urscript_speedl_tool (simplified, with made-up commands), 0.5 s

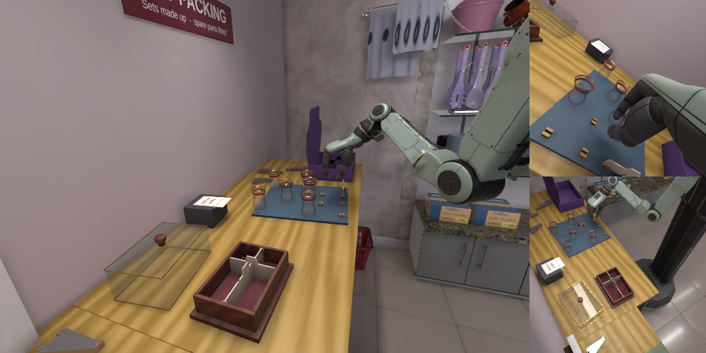R 236 315 869, -14 99 2, -95 -14 28, 4, tips 20 39 148, 21 73 150, 8 52 89, -13 49 80. Camera 441, -2 33 94, 100 6 0

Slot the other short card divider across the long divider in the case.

speedl(in_tool([-0.157, -0.065, -0.010, -0.01, -0.06, 0.41]), a=5)
rq_move(246)
set_thumb([0.000, 0.000, 0.000])
set_index([0.000, 0.000, 0.000])
set_middle([0.000, 0.000, 0.000])
set_ring([0.000, 0.000, 0.000])
